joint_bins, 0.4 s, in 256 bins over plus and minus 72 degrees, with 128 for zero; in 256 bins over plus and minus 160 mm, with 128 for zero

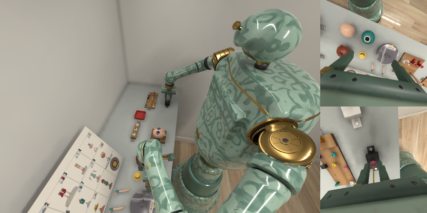R joints -22 61 -1 108 81 -89 -39, 265 -457 901, 0 1 -100, -99 14 0, 25. L joints 64 44 -83 115 100 -106 104, 371 178 1006, -1 0 -100, 0 100 0, 110. Torso joints 474. Base. Camera 359 430 1675, -3 -72 -70, -100 -1 5

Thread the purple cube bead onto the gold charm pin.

114 140 146 141 142 123 137 57 128 128 128 128 128 128 128 255 129 128 128 128
